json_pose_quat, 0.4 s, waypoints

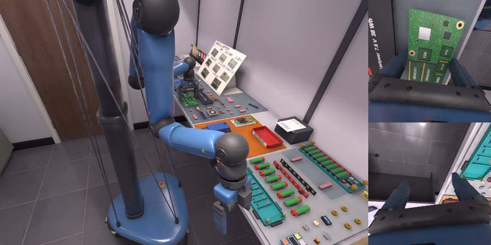R 240 -532 88, 12 -23 -97, 89 46 0, 94. L 297 286 20, 0 0 -100, -99 -12 0, 94. Base. Camera 33 -763 602, 18 79 -59, 98 -21 3
{"right": {"position": [0.240, -0.532, 0.088], "rotation": [0.109, 0.518, 0.846, -0.067], "gripper": 0.094}, "left": {"position": [0.297, 0.286, 0.020], "rotation": [0.002, 0.748, -0.664, 0.001], "gripper": 0.094}, "base": [0.000, 0.000, 0.000]}

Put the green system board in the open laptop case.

{"left": {"gripper": 0.085}}
